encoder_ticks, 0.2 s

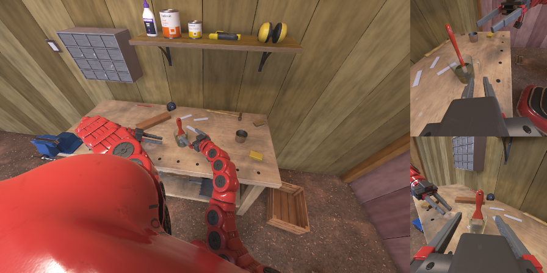R joints -16 8 -27 22 2 -21 -51, 543 369 1077, 38 89 -26, 92 -39 -1, 80. L joints 47 33 19 -8 37 -35 -137, 464 527 1011, 58 -64 -50, -76 -65 -5, 21. Torso joints 736. Camera 150 44 1603, 59 34 -73, 51 -86 0
1864,2144,1737,2302,2073,1810,1468,80,2585,2429,2266,1951,2464,1644,488,21,736

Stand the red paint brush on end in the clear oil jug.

1863,2141,1739,2303,2081,1810,1459,80,2600,2423,2257,1957,2480,1640,493,21,742
